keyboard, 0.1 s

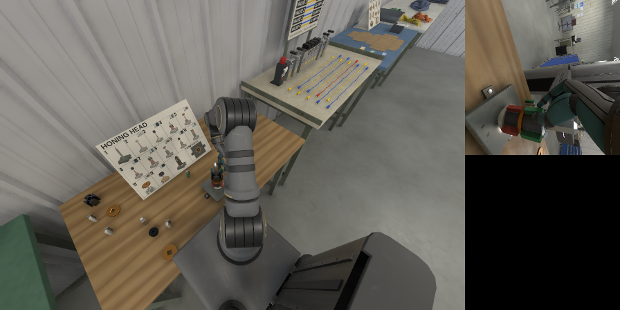R -47 638 412, -30 86 -41, 78 -3 -63, 4, tips 11 28 105, 13 52 106, 6 37 59. Base. Camera 761, 0 80 61, 100 0 0

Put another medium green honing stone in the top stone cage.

> d1 r4 w2 z11 thumb 0 -3 0 index 0 3 0 middle 0 0 2
